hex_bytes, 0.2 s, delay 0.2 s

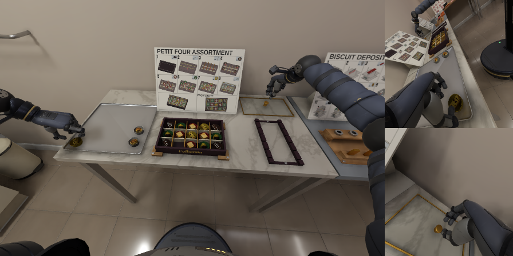R 404 406 596, 0 100 1, 7 -1 100, 14, tips 15 32 124, 24 62 125, 7 61 125, -10 40 66, -21 39 59. L -486 443 343, 1 100 1, -99 1 -17, 28, tips 16 -17 107, 16 -77 108, 6 -43 74, -10 -41 66, -22 -39 59. Base. Head 2 48. Camera 483, 0 74 67, 100 0 0

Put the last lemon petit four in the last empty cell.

800800800800800800DA9800800800800800800800800800800800800800800800800800800800800800B3C800800800800800800800800800800800800800800800800800800800800
